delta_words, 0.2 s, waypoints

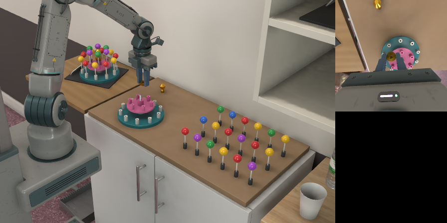R -87 837 1552, 0 100 1, 73 0 -68, 27. Base. Camera 976, 1 53 85, 100 -1 0

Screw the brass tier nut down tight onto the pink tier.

R left 8 up 9 near 63 tipaway 0 close 9 B500500500
